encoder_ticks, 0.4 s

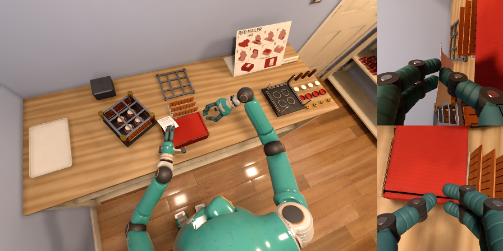R joints 58 41 -14 81 79 -95 18, 566 -178 161, 15 57 -81, 94 16 29, 6, tips 0 -12 146, 12 11 147, -12 11 147. L joints 31 19 -27 121 1 -54 33, 542 31 178, 89 -42 -19, -21 -2 -98, 0, tips 0 6 145, 12 -6 146, -12 -7 147. Torso joints 482. Base. Camera 226 124 974, 35 -21 -91, -34 -94 8
2712,2515,1889,2968,2947,966,2250,6,0,-12,146,12,11,147,-12,11,147,2397,2266,1743,3428,2062,1433,2419,0,0,6,145,12,-6,146,-12,-7,147,482,0,0,2048

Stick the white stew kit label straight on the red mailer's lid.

2713,2515,1889,2970,2946,966,2252,7,0,-13,146,12,11,147,-12,11,147,2449,2200,1677,3325,2070,1497,2400,0,0,-8,137,12,7,139,-12,6,141,482,0,0,2048
